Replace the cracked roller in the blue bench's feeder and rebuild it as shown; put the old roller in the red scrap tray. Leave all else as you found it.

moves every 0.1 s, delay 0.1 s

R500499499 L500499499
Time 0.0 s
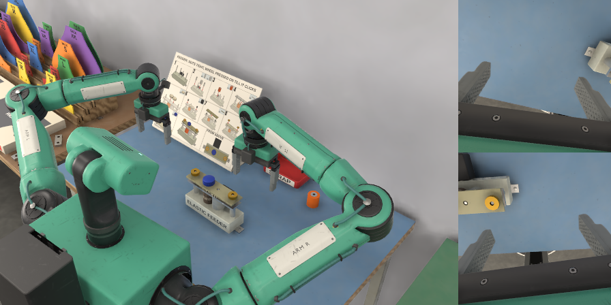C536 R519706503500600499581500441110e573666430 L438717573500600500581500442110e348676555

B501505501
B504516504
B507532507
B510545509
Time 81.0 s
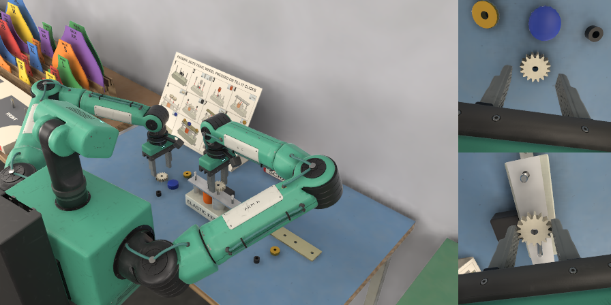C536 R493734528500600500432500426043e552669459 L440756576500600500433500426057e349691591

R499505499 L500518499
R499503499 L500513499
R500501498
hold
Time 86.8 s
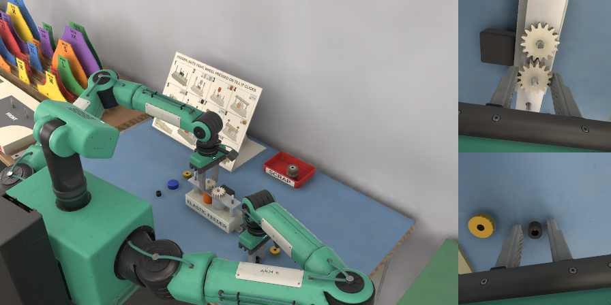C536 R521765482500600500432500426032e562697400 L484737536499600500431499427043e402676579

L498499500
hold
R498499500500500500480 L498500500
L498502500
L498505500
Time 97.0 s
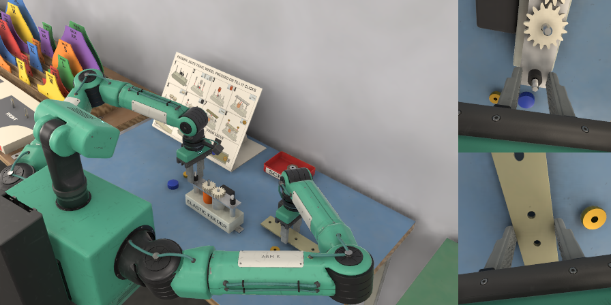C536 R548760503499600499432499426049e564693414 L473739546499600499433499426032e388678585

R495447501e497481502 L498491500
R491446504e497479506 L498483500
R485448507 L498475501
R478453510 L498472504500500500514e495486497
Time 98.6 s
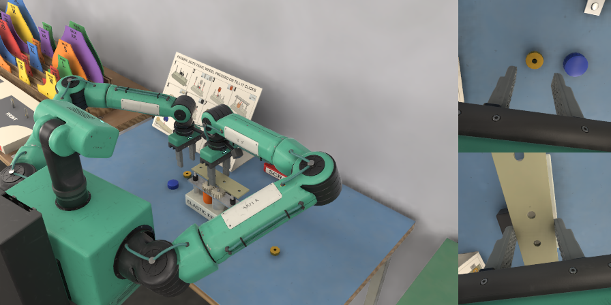C536 R490729531500600499432499426049e549665461 L462752579499600499433499426046e370689591

R492507502e498503509 L500511498
hold
hold
hold
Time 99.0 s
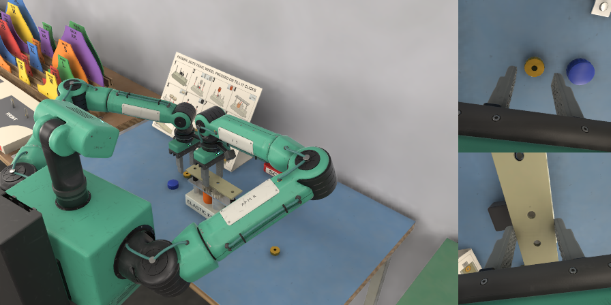C536 R489731532500600499432499426049e549666463 L462755579499600499433499426046e371690591

hold
hold
R500499499 L500499499
hold
R500499499 L500499499
R500499499
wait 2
R499501499 L500507499
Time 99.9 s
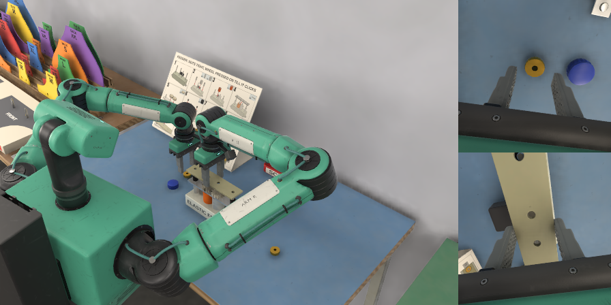C536 R489731532500600499432499426049e549666463 L463755579500600499433499426046e371690591

R499504499 L499516499
R499506499 L499520499
R499505499 L499518499e502508501
R499502499 L499511499e503503500
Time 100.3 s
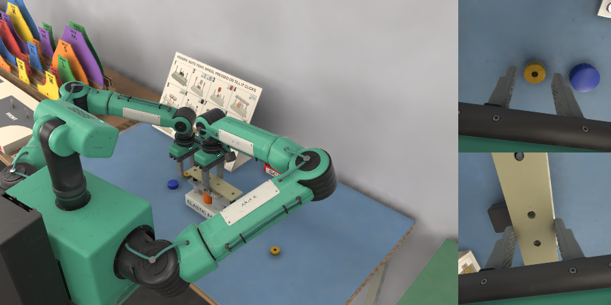C536 R489733532500600499432499426049e549667463 L463760579499600499433499426046e371693591

hold
hold
hold
R500502499 L500499500501500500460
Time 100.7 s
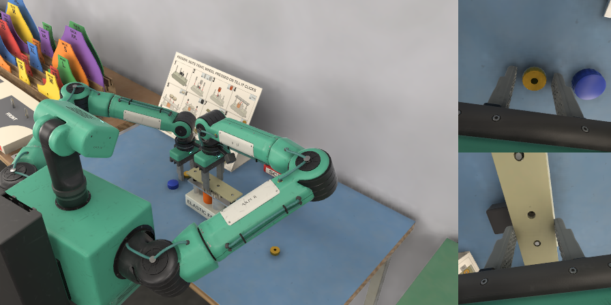C536 R489734532500600499432499426049e549667464 L463763579499600499433499426046e371694591

R500506499 L500499500501500500460
R499507499 L500499499500500500467
R499506499 L499499499
R499504499
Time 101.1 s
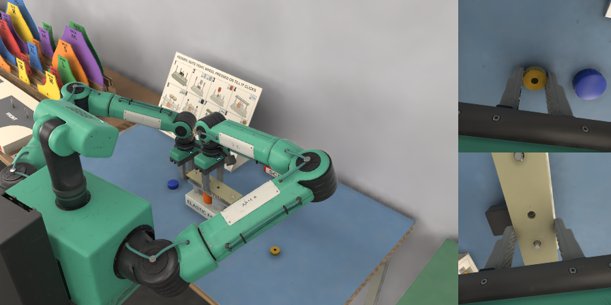C536 R489736532500600499432499426049e549668464 L463763579499600500433500426029e372694591

R499502499501500500514 L499498499
L499490499
R500499499500500500500 L500478499
L500464499
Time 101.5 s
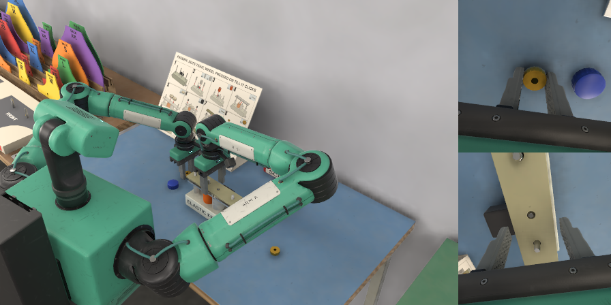C536 R489738532500600500432500426063e550669464 L462761579499600500433499426028e371692591

R499497499 L500454498
R499489499 L501447495e501475495
R500481498 L502446490e505472493
R505477493 L505449480e508474492
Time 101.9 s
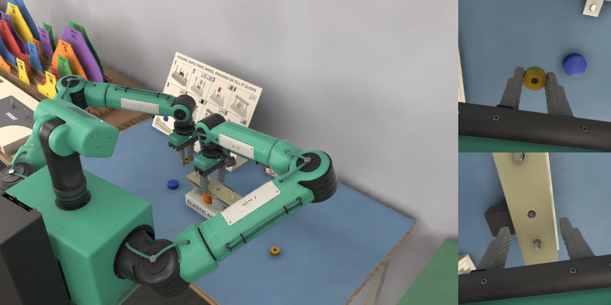C536 R489736532500600499432499426063e550668464 L463744579500600500433500426028e371685590

R512479487500500500483 L508456471e513478492
R525486476 L511471460e519483492
R535493466 L514486452e524487491
R541498460 L515496449
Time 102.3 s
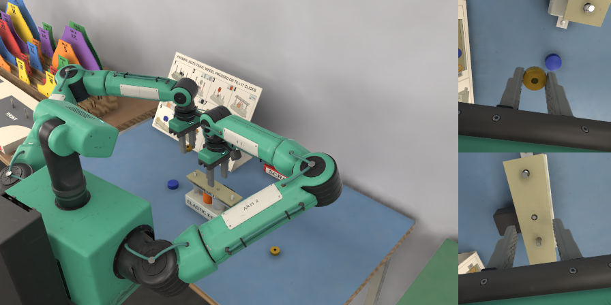C536 R494728527500600500432500426046e552666455 L466727567500600500433500426028e376675587

R542499459e515515445 L514500451
R541499460e512517445 L510506464
R540500461e509520446 L505510479
R540505462e506523447 L500508492
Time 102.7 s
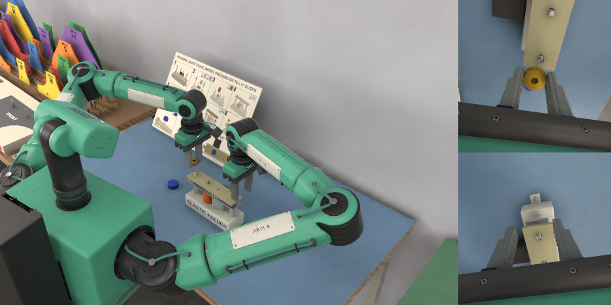C536 R512728510499600500432500426046e560673431 L473727548499600500433500426028e386672583

R539512463e503526449
R534525466e500526456
R528536472e499527465 L499499499
R519544481
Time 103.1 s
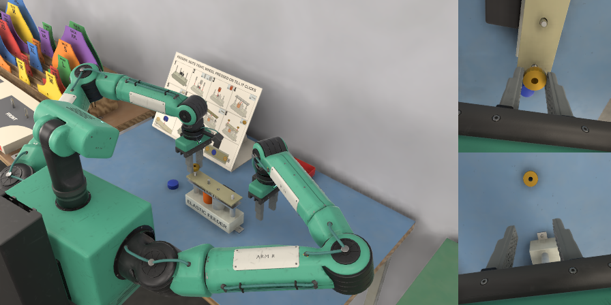C536 R529734495499600500432499426046e561684409 L473729546499600500433499426028e388673583

R511547489
R504539495
R501527498500500499500
R499513499 L498499500
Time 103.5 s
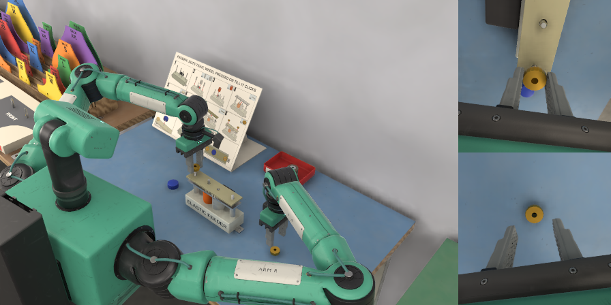C536 R535752489499600500432499426046e562693401 L473729546499600500433499426028e388673583

hold
hold
R499499500
hold
hold
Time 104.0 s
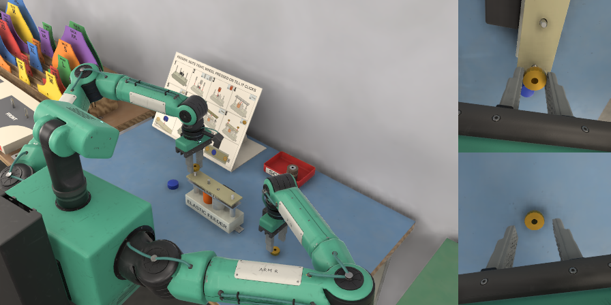C536 R535756489500600500432500426046e562694401 L473729546499600500433499426028e388673583

L498499500
R498499500
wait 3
R498507500 L499502500
R498516501 L499505500500500499500
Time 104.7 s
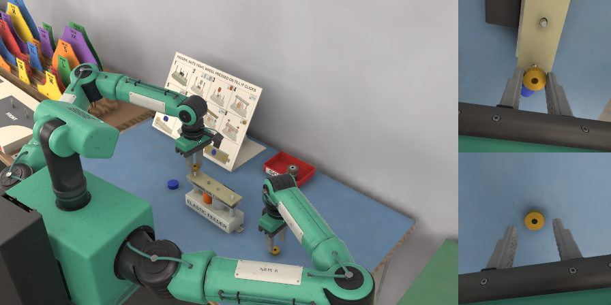C536 R535756489500600500432500426046e562694401 L473729546499600500433499426028e388673583

R499520501 L498506500
R499517500 L498505500
R499510500
hold
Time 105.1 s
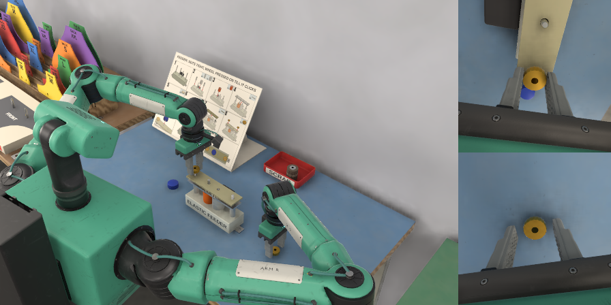C536 R535764490500600500432499426046e562696403 L473732546500600500433500426028e387674584

hold
hold
hold
R499499499500500500460 L499502499
R499499499500500500460e500497502 L499505499500504500500
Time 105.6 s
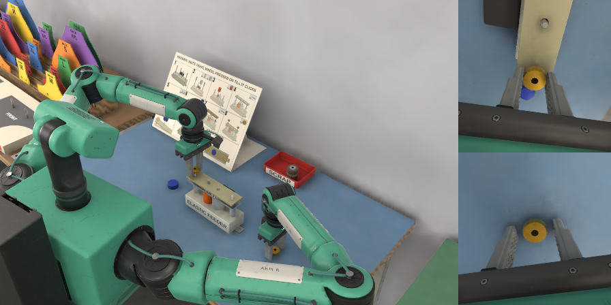C536 R535765490500600500432500426046e562696403 L473732546500600500433500426028e387674584

R498499500500500500460e500495504 L498504500500523500500
Re500496504 L498502500500544500500
R499499500 L498502500500555500500
R499497500 L498502500500554500500e504514503
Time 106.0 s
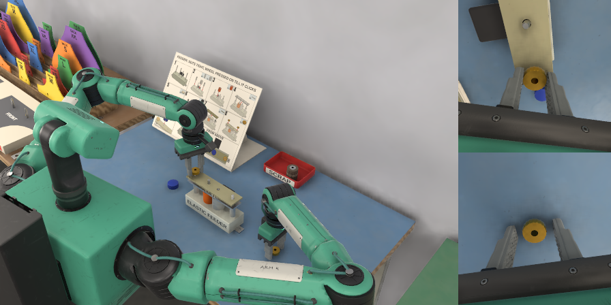C536 R535765490499600500432499426029e562695403 L473733546500600500405500470028e388679585

R499490500500500500471 L498502500500537500500
R498481500 L498502499500519500518
R498468499
R499458499
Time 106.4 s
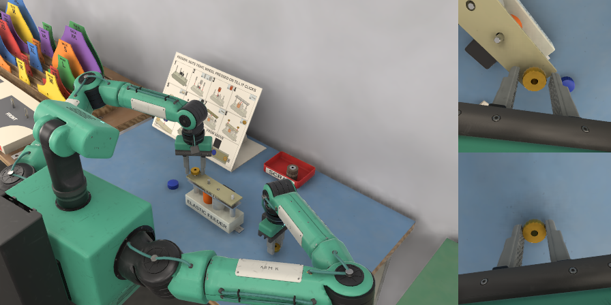C536 R535760490499600500432499426028e562694402 L473734546500600500400500505046e389681585

R499453499 L498499500
R498454500
R498464500
R498476500 L500499500500499500500
